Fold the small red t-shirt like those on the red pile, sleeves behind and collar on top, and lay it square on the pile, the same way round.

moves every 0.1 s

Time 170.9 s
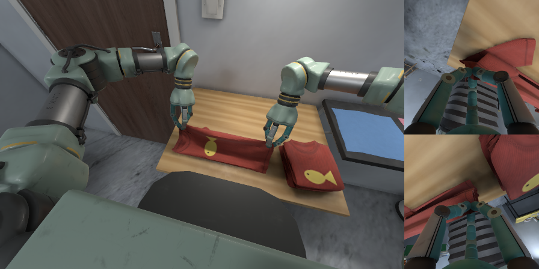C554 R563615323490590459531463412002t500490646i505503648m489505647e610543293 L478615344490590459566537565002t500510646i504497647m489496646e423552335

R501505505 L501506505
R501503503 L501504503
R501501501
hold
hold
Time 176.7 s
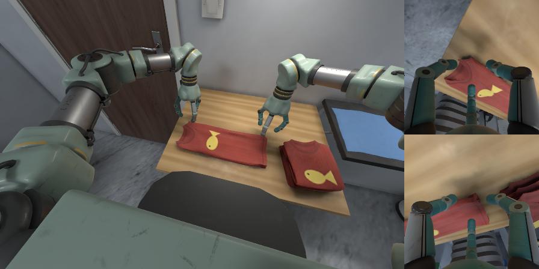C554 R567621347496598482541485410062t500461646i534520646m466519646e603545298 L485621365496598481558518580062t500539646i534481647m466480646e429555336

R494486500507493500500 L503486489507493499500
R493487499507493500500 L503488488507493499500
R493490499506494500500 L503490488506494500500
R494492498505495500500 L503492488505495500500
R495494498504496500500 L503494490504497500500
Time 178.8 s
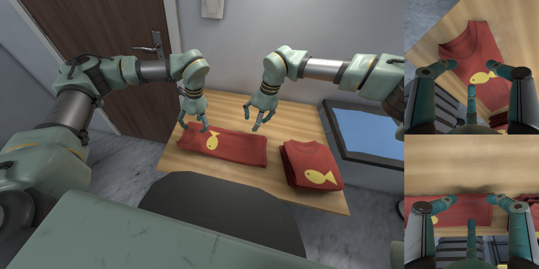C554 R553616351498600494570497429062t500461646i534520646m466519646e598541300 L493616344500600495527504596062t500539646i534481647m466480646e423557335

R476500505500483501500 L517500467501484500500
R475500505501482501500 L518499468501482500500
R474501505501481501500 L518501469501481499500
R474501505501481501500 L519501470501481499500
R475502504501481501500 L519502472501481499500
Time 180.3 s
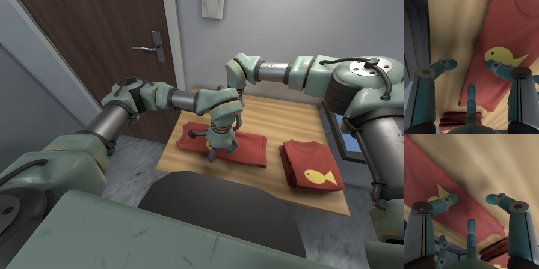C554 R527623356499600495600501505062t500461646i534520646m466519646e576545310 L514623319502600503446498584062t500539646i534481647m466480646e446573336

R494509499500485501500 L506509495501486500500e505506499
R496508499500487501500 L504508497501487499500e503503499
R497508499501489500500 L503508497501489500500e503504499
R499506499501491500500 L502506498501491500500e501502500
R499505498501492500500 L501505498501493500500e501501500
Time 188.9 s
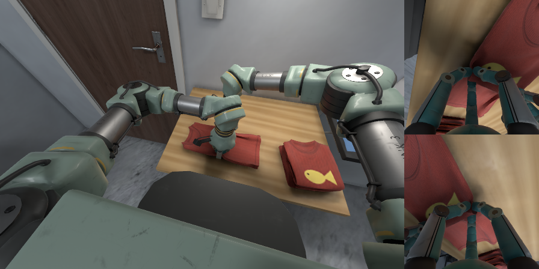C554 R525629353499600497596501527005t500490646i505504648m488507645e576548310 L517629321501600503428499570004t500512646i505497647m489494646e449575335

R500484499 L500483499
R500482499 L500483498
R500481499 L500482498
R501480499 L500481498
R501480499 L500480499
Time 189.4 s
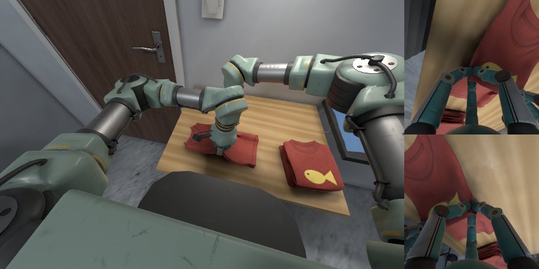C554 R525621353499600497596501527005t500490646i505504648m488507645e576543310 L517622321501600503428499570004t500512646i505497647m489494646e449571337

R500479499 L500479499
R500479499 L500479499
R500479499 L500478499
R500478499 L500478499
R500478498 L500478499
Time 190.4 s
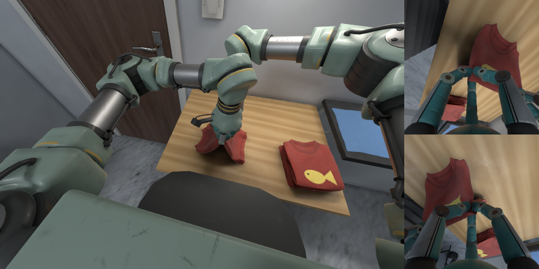C554 R525604353499600497596501527005t500490646i505504648m488507645e576532308 L517604321501600503428499570004t500512646i505497647m489494646e450558338

R500479498 L500479499
R500479498 L500479499
R500479499 L500480499
R500480499 L500481499
R500482499 L501481499
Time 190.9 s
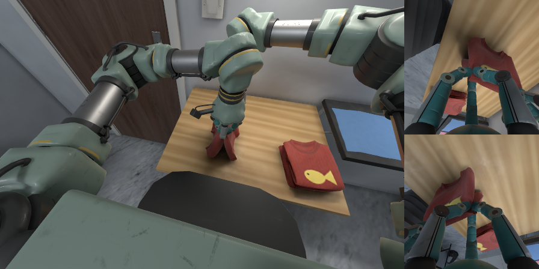C554 R525595353499600497596501527005t500490646i505504648m488507645e576526306 L517595321501600503428498570004t500512646i505497647m489494646e451552339

R500483499 L501482499
R500484498 L500483498
R500485498 L500485498
R500485499 L500486498
R500487499 L500488499
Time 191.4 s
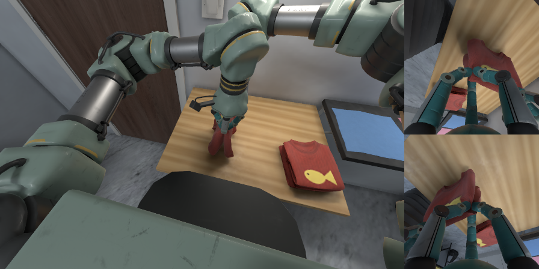C554 R525589353499600497596501527005t500490646i505504648m488507645e575522305 L517589321501600503428498570004t500512646i505497647m489494646e451547338

R500489498 L500489499
R500491498 L500491499
R500492499 L500492499
R500494499 L500494499
R500495499 L500495499
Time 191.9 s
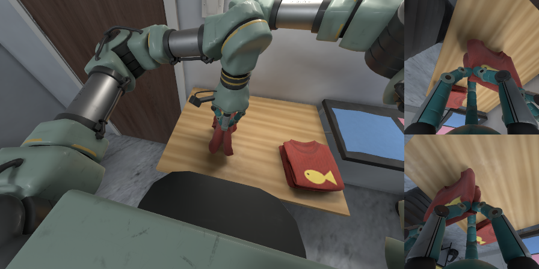C554 R525586353499600497596501527005t500490646i505504648m488507645e575520305 L517586321501600503428499570004t500512646i505497647m489494646e451544338

hold
hold
hold
hold
hold
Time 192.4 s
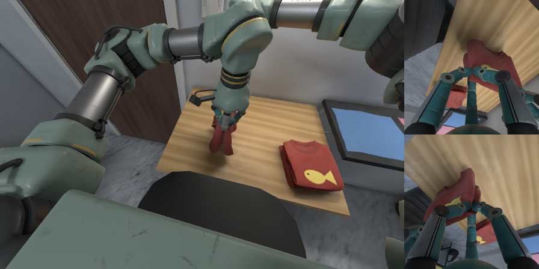C554 R525585353499600497596501527005t500490646i505504648m488507645e575520304 L517585321501600503428499570004t500512646i505497647m489494646e451544338

hold
hold
hold
hold
hold
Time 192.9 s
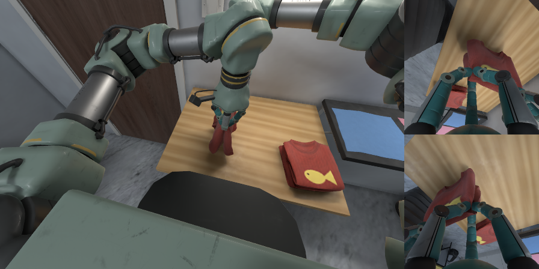C554 R525585353499600497596501527005t500490646i505504648m488507645e575520304 L517585321501600503428499570004t500512646i505497647m489494646e452544338

hold
R502498499 L500498499501500500500
R503497499499501500500 L500497499501501500500
R504496500499502500500 L500496500501502500500
R505496500499504500500 L500496501501504500500
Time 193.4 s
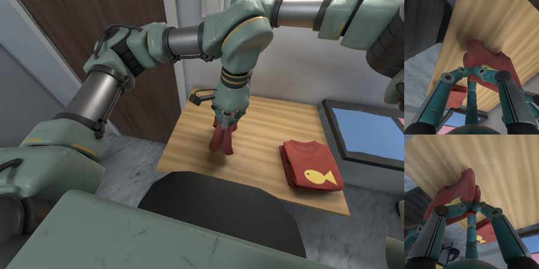C554 R526585353499600496597502526005t500490646i505504648m488507645e575520304 L517585321501600504429498571004t500512646i505497647m489494646e452543338

R506496500500505500500 L500496503500505500500
R507495501500507500500 L500495504500507500500
R509494501500508501500 L500494505500508500500
R510493502500509501500 L500493505501509500500
R512493502501510500500 L500493506501510501500
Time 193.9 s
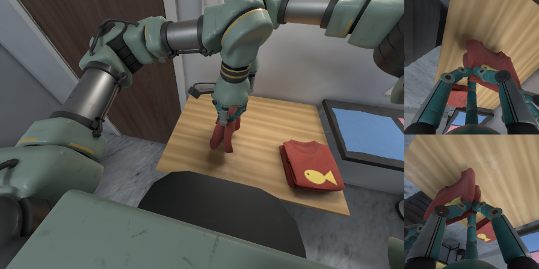C554 R529583354498600496599503515005t500490646i505504648m488507645e577519304 L517583324501600504438498578004t500512646i505497647m489494646e450541338

R512492502501512500500 L500492507500511501500
R513492502501513500500 L500492509500513501500
R514491502500514501500 L500491510500514501500
R515491502500514501500 L501491511501514501500
R515490502501515501500 L501490511501515501500
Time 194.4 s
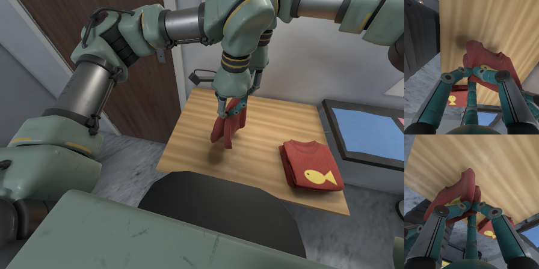C554 R535580356497600497600503495004t500490646i505504648m488507645e580518302 L517580328500600504454497589004t500511646i505497647m488494646e449536337

R515490501501515501500 L501490512501515501500
R515489501501516501500 L501489513501516501500
R516489501501516501500 L501489514502516501500
R516489501502517501500 L501489514502517502500
R516489500502517502500 L502489514502517502500
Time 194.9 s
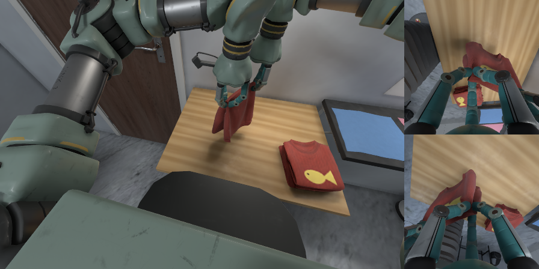C554 R542576357495600500595505471004t500489646i505504648m489507645e585516300 L517576335499600506477494597003t500511645i504497646m488495646e449530336

R516489499502517502500 L503489515503518502500
R515489499502517502500 L504488516503517502500
R515489499503518502500 L503489516503517502500
R514489499503518501500 L503489516503517502500
R513489499504517501500 L504489516504517502500
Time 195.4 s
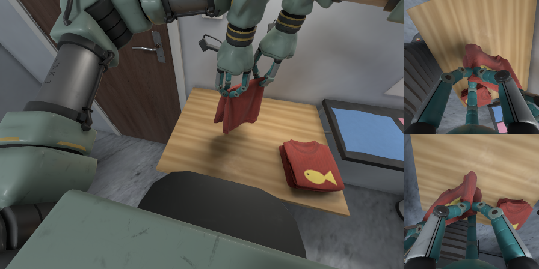C554 R548572358493600506584509447004t500489646i505504648m489508645e592515296 L519572342498599510503490599003t500511645i504498646m488495646e450524334

R512489499504517501500 L504489516504517502500
R512489498504516502500 L505489516504517501500
R511490498504516502500 L505490516504516501500
R511492498504516501500 L505491515505516501500e505498499
R509495498504515501500m530481474 L505494514505515501500
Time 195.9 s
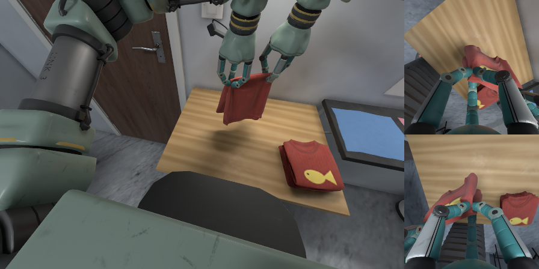C554 R553568358493599514569515429004t500489646i505504648m489508645e597513292 L521568350499599516528485595003t500511645i505498647m488496646e452519333

R508497498504514501500 L505496514505514501500
R507498497504513500500 L505498513504513501500
R507498498504513500500 L504499513504513500500
R506499497504512500500 L504499511504512500500
R505499498504511500500 L504499510504511500500
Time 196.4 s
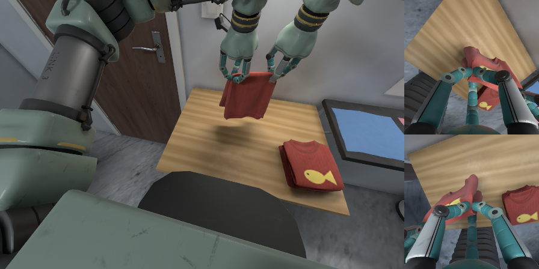C554 R557568358496598521554520418004t500489646i505504648m489508645e601513289 L523567356502598522546480586003t500511645i505497647m488496646e453519333

R504499498503509500500 L504499509504509500500
R503498498503508500500 L504498508503508500500
R502498498502507500500 L503499506503507500500
R502498498502506500500 L502499505502506500500
L501499503502504500500
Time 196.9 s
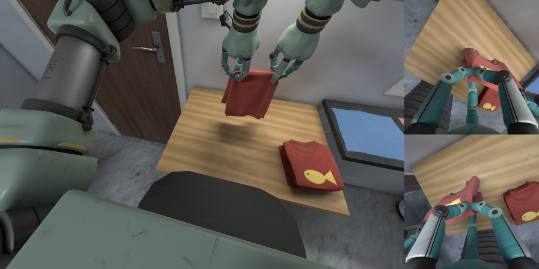C554 R558568358498597525544523413004t500489646i505504648m489508645e603513288 L525567360505597525555476580003t500511645i505497647m487496646e453519333

R501499499501503500500 L500498502501503500500
R500499499
hold
L499499499
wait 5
L498499498
hold
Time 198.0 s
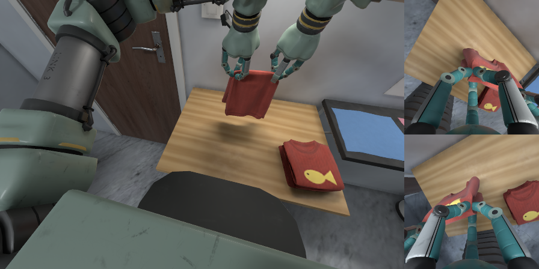C554 R559568358498597526542524413004t500489646i505504648m489508645e604513287 L525567360505596526557476579003t500511645i505497647m487496646e453520333

hold
hold
hold
B500499500
B499492500
B497481500
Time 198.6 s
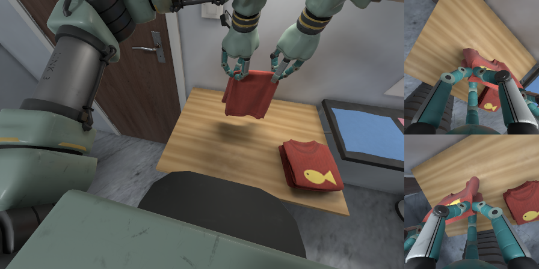C554 R559568358499597525543524413004t500489646i505504648m489508645e605513287 L526568360505596526557476579003t500511645i505497647m487496646e454520332

L503498498 B495469500
B493459500
B492450499
B491444499
B490440500
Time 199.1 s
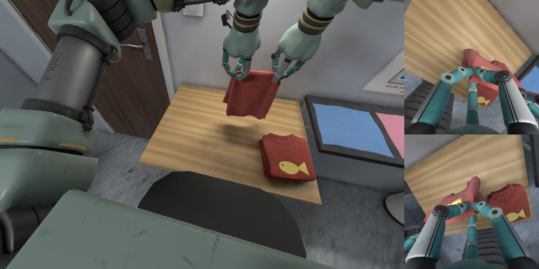C554 R567564355499597526541524412004t500489646i505504648m489508645e611510284 L534564358505596526558476578003t500511645i505497647m487496646e462516331

B490439500
B491441500
B491445500
B492450500
B493458499
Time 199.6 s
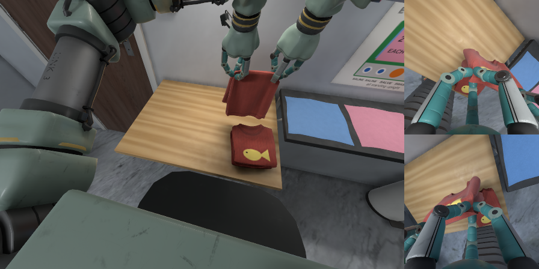C554 R562567356498597526542524412004t500489646i505504648m489508645e606512286 L529567359505596526558476578003t500511645i505497647m487496646e456519333

B495468499
B497479500
B499491500
R496499501500500499500
hold
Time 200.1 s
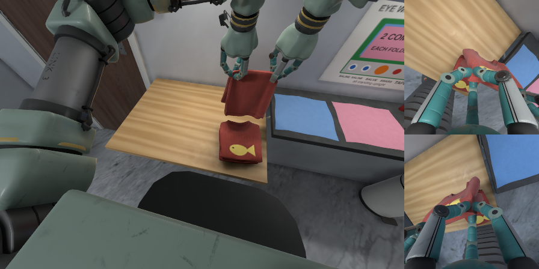C554 R557566359499597526541524412004t500489646i505504648m489508645e600511288 L524566362505596526558476578003t500511645i505497647m487496646e451518335

hold
hold
R503498497
hold
hold
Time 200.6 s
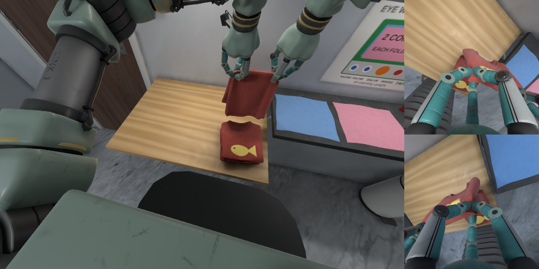C554 R560567356499597526542524412004t500489646i505504648m489508645e604512285 L527566359505596526558476578003t500511645i505497647m487496646e454518332

hold
hold
hold
hold
hold
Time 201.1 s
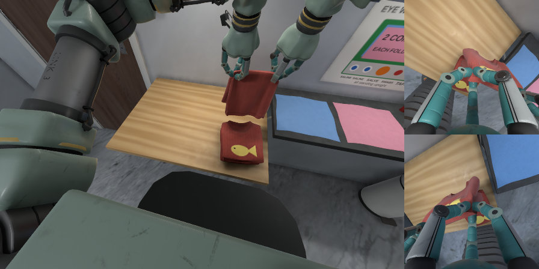C554 R560567356499597526542524412004t500489646i505504648m489508645e604512285 L526566359505596526558476578003t500511645i505497647m487496646e454518332

hold
hold
hold
hold
hold
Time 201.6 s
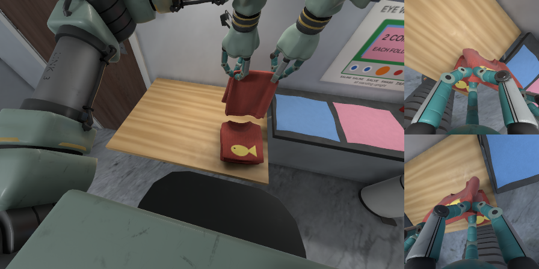C554 R560567356499597526542524412004t500489646i505504648m489508645e604512285 L526566359505596526558476578003t500511645i505497647m487496646e454518332

R499499499 L500500499
R499500499501501500500 L500501500500501499500
R498502500 L500503501
R499505501 L499505502501501499500
R498507502501500500500 L499507502
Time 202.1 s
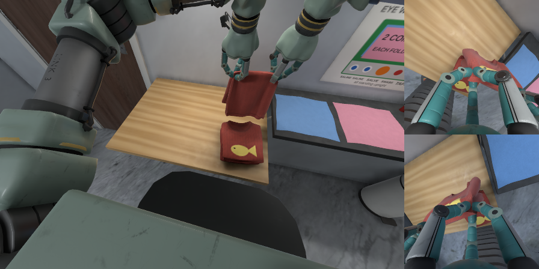C554 R559568357499596526541524412004t500489646i505504648m489508645e604513286 L527568360506596526558475578003t500511645i505497647m487496646e454520332

R499509502502500500500 L498509503502500500500
R498510502503500499500 L498510503502500500500
R499510502 L498511503503500500500
R498511503503500500500 L498511502503500499500
R498512502503500500500 L498512502503500499500
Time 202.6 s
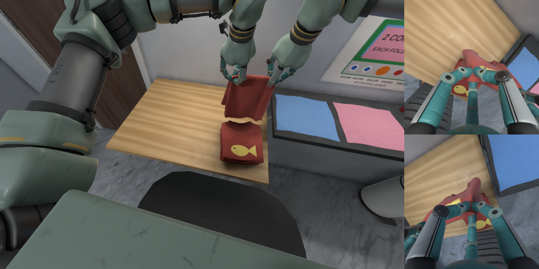C554 R559572358500596529541527413004t500489646i505504648m489508645e605515287 L526573362507595529558473577003t500511645i505497647m487496646e453523334

R498513502503500500500 L498512502503500499500
R498512501503500500500 L498512501503500500500
R498512500504500500500 L498512500503500500500
R498511498504500499500 L498512498504500500500
R498511496504500499500 L498511497504500499500
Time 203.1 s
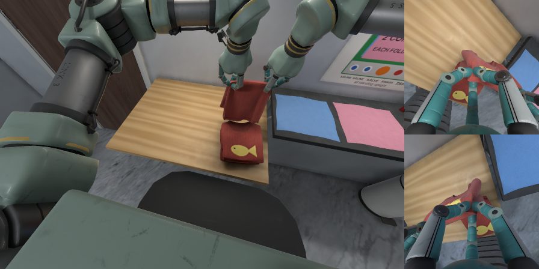C554 R559578359500594534542531415004t500489646i505504648m489508645e606519287 L526578363507594533558469576003t500511645i505497647m487496646e451526335

R498510495504500499500 L498510495504500499500
R498510493504500500500 L498510493504500500500
R498510492504500500500 L498509492504500500500
R499509490503500500500 L498509490504501500500
R498508488503500500500 L498508489504501499500
